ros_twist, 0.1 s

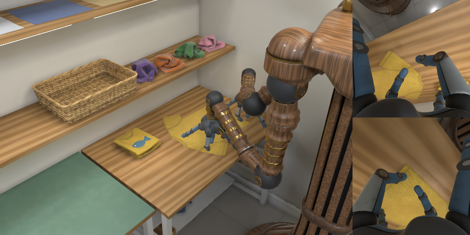R 577 -309 56, 0 0 -100, 6 100 0, 35, tips 0 -30 177, 145 0 159, 0 25 176, -145 0 159. L 509 93 123, 10 -4 -99, -41 91 -8, 36, tips 0 30 178, 144 0 159, 0 -26 177, -142 0 161. Base. Camera -354 1167 1196, 60 -58 -55, -71 -70 -3

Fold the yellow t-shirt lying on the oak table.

right_twist: {linear: {x: 0.000, y: 0.000, z: 0.000}, angular: {x: 0.00, y: 0.00, z: 0.00}}
right_gripper: {position: 0.028}
right_thumb: {thumb_x: 0.000, thumb_y: 0.000, thumb_z: 0.000}
right_index: {index_x: 0.000, index_y: 0.000, index_z: 0.000}
right_middle: {middle_x: 0.000, middle_y: 0.013, middle_z: 0.005}
right_ring: {ring_x: 0.000, ring_y: 0.000, ring_z: 0.000}
left_twist: {linear: {x: 0.003, y: -0.055, z: -0.034}, angular: {x: 0.02, y: 0.03, z: -0.21}}
left_gripper: {position: 0.042}
left_thumb: {thumb_x: 0.000, thumb_y: 0.000, thumb_z: 0.000}
left_index: {index_x: 0.000, index_y: 0.000, index_z: 0.000}
left_middle: {middle_x: 0.000, middle_y: 0.000, middle_z: 0.000}
left_ring: {ring_x: 0.000, ring_y: 0.000, ring_z: 0.000}
cmd_vel: {linear: {x: 0.000, y: 0.000}, angular: {z: 0.00}}
